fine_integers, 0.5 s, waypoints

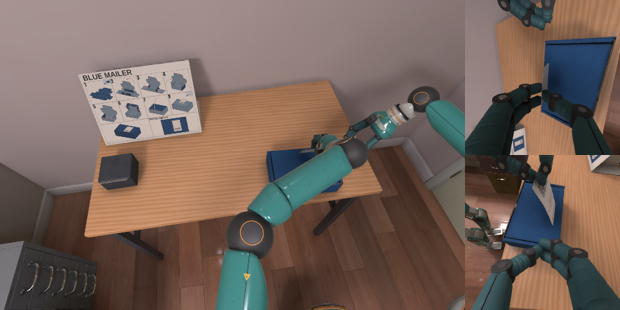R 567 -364 161, 13 61 -78, 99 -8 10, 0, tips 0 -6 144, 12 3 146, -12 3 146. L 571 -237 192, 55 -18 -82, -79 23 -57, 0, tips 0 6 145, 12 -7 146, -12 -7 146. Base. Camera 246 139 880, 50 -14 -85, -34 -94 -5
56681,-36384,16068,-19257,-18299,-7628,0,0,-632,14430,1152,263,14627,-1152,263,14622,57127,-23732,19210,-16178,21657,-6970,0,0,599,14472,1151,-723,14583,-1152,-681,14623,0,0,0

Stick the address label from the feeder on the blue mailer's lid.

56685,-36385,16064,-19253,-18296,-7631,0,0,-572,14396,1152,224,14532,-1152,224,14527,57558,-23802,17553,-16075,21767,-6879,0,0,-221,14099,1151,-96,14262,-1152,111,14282,6,0,0
